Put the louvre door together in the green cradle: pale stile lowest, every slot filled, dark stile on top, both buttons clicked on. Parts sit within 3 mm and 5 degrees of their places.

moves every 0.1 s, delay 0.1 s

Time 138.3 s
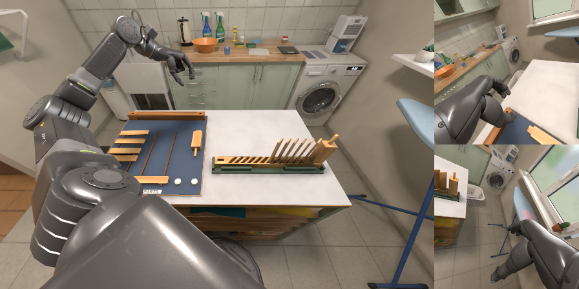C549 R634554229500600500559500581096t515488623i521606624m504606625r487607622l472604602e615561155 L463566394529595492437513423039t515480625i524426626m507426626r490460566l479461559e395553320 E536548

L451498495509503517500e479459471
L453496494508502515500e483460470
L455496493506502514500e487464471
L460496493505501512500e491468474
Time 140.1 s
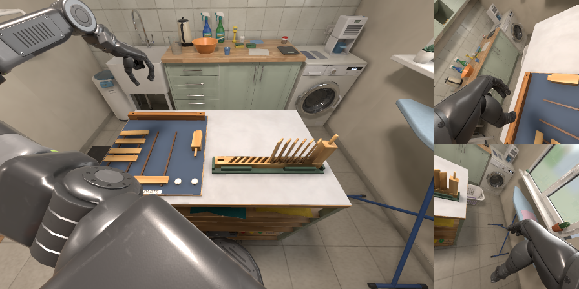C549 R634554229500600500559500581096t515488623i521606624m504606625r487607622l472604602e615561155 L428563389493599508431502427039t515480625i524426626m507426626r490460566l479461559e386526299 E536548

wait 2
L494499501500497500500
L486501501499493501500
L477515501499488501500
L473532502500485500500
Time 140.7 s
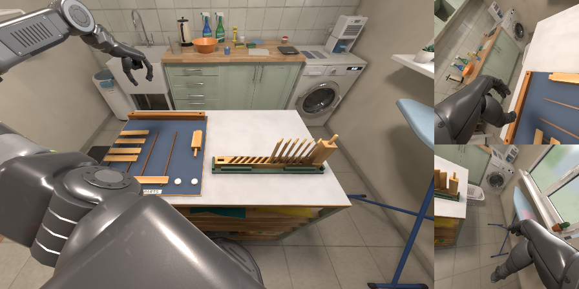C549 R634554229500600500559500581096t515488623i521606624m504606625r487607622l472604602e615561155 L424564389492599507436501423039t515480625i524426626m507426626r490460566l479461559e385525296 E536548

L472544502500483500500
L474547501500483500500
L475549501500482500500
L477549501500483500500e504491501
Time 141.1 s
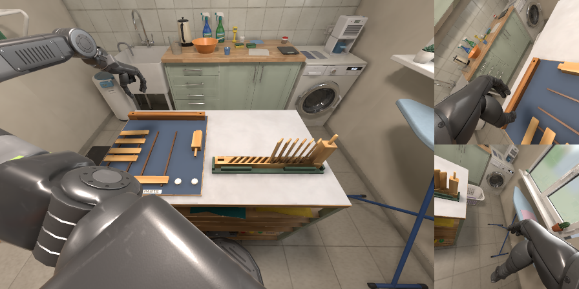C549 R634554229500600500559500581096t515488623i521606624m504606625r487607622l472604602e615561155 L413581390491600505455501411039t515480625i524426626m507426626r490460566l479461559e384524293 E536548

L477550501500483501500e507491507
L478550501500482501500
L479550501500482500500
L480551501500482500500
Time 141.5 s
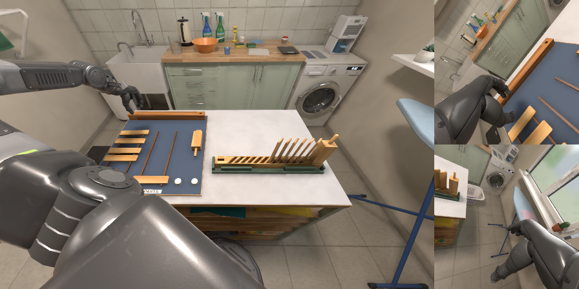C549 R634554229500600500559500581096t515488623i521606624m504606625r487607622l472604602e615561155 L403601390490599503478501402039t515480625i524426626m507426626r490460566l479461559e387521297 E536548

L481551501500483501500
L483550501500484501500
L487540501501489500500
L491529501
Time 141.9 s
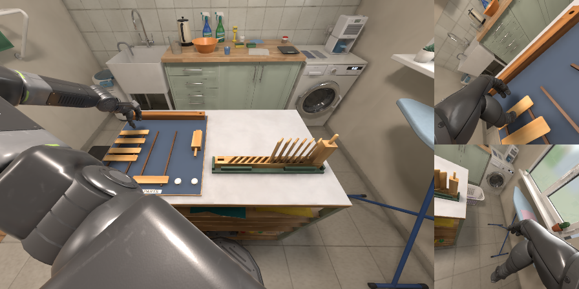C549 R634554229500600500559500581096t515488623i521606624m504606625r487607622l472604602e615561155 L396621390489599500500500400039t515480625i524426626m507426626r490460566l479461559e389526305 E536548

L496515501
hold
hold
hold
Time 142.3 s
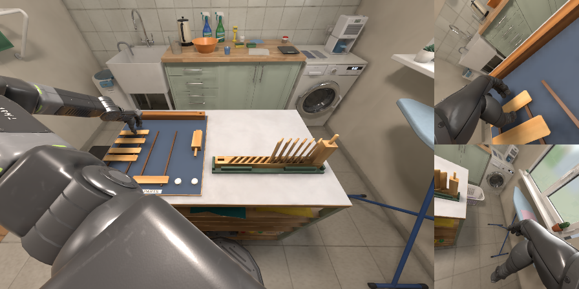C549 R634554229500600500559500581096t515488623i521606624m504606625r487607622l472604602e615561155 L394627390490599501503501400039t515480625i524426626m507426626r490460566l479461559e389529306 E536548

L501506501
L501513501500499500500
L501517501
L501514501
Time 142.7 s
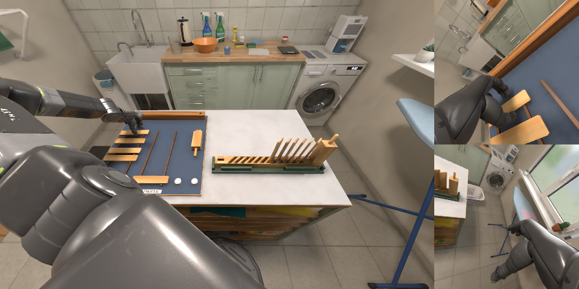C549 R634554229500600500559500581096t515488623i521606624m504606625r487607622l472604602e615561155 L394630390490599501503501400039t515480625i524426626m507426626r490460566l479461559e389532307 E536548

L501509500
hold
hold
hold
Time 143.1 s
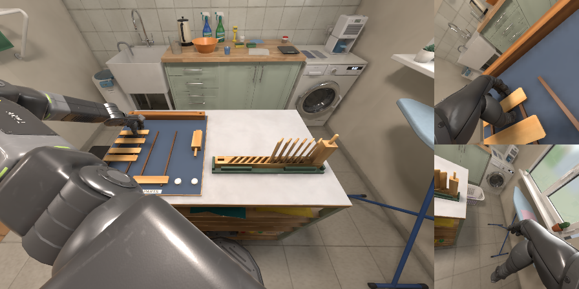C549 R634554229500600500559500581096t515488623i521606624m504606625r487607622l472604602e615561155 L394633390490599501504501400039t515480625i524426626m507426626r490460566l479461559e388534308 E536548

L501499501t500494500i500506500m500506500
hold
Lt500494500i500506500m500506500
Lt500498500i500506500m500506500
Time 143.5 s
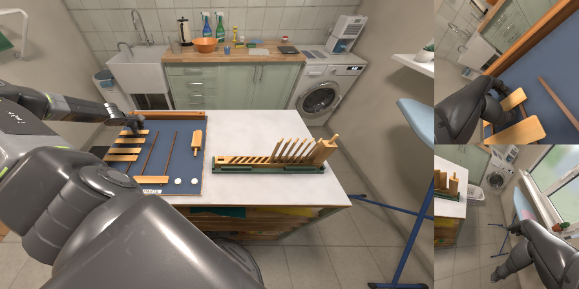C549 R634554229500600500559500581096t515488623i521606624m504606625r487607622l472604602e615561155 L394633390490599501504501400030t515476625i524431626m507431626r490460566l479461559e388534308 E536548

Lt500495499i500503500m499503499
Lt501486496i499506498m499506497r500500498l500500498
Lt502476493i499509497m499509496r500500497
Lt502476492i499511496m500511495l501500497
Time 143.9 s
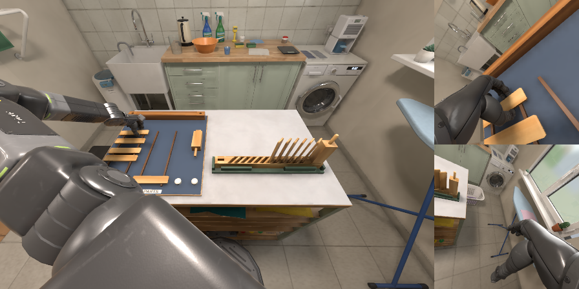C549 R634554229500600500559500581096t515488623i521606624m504606625r487607622l472604602e615561155 L394633390490599501504501400027t515474624i524432626m506432625r490460564l479461558e388534308 E536548

L502495500t502476493i499512497m500512496r500500497
L504486500r500500497l501499497
L513478497498502496500
L528475493496504491500r500500497l500500498e503479495
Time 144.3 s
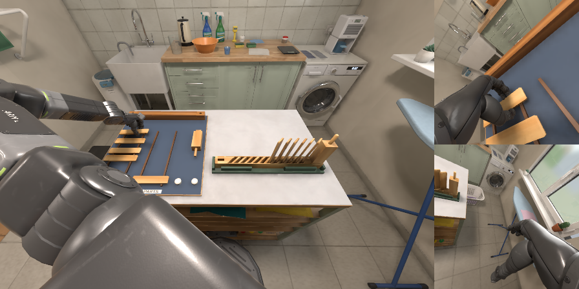C549 R634554229500600500559500581096t515488623i521606624m504606625r487607622l472604602e615561155 L396629389491600500503500400026t515474624i524433626m507432626r491460561l479460555e389531307 E536548

L543476490494506487500l500500498e502482493
L550478489494507485500r500499497l500500498
L552480488494507484500
L553481488494507484500
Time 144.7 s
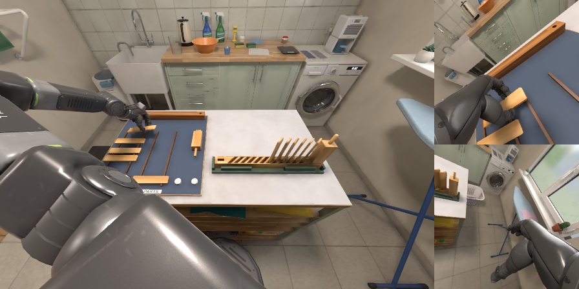C549 R634554229500600500559500581096t515488623i521606624m504606625r487607622l472604602e615561155 L414620385510599492493493400026t515474624i524433626m507432626r491459557l479460552e388526303 E536548

L552482488493507484500r499499499l500499499
L552483489493507484500
L553484489493507484500
L554485489494507485500r500499499l500499499
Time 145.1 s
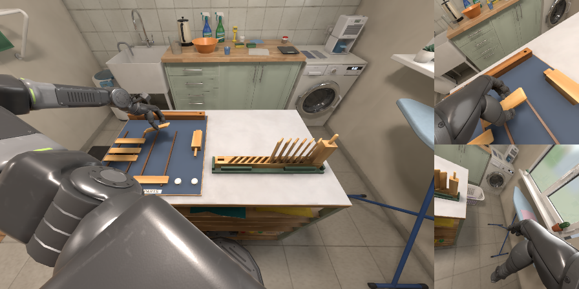C549 R634554229500600500559500581096t515488623i521606624m504606625r487607622l472604602e615561155 L435614379530594482482487403026t515474624i524433626m507432626r490458557l478459552e386530302 E536548

L554485488494507485500
L553486488493507485500
L553487488493507484500
L553488488493507484500
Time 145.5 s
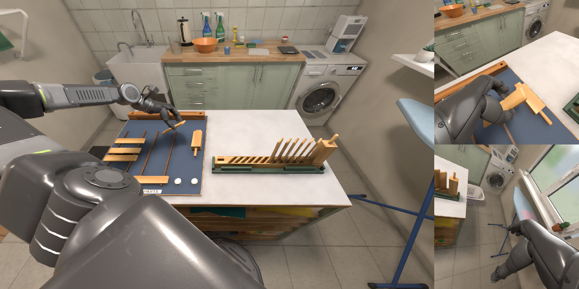C549 R634554229500600500559500581096t515488623i521606624m504606625r487607622l472604602e615561155 L457608374546584470469483406026t515474624i524433626m507432626r490458556l478458551e386537305 E536548

L554488488494507484500
L555488488494507484500
L554490487494506484500
L554491486493506485500
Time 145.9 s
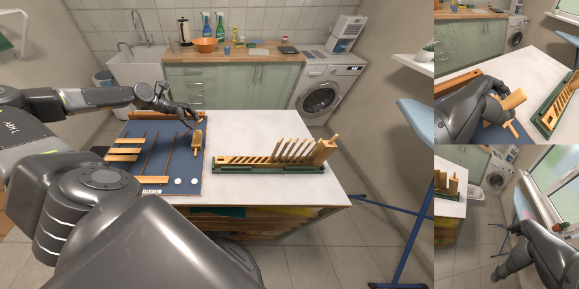C549 R634554229500600500559500581096t515488623i521606624m504606625r487607622l472604602e615561155 L479603368559569458457484411026t515474624i524433626m507432626r490458556l478458551e389545311 E536548

L554491486493507485500
L554491486494507485500
L555492485494507484500
L555494484494507484500
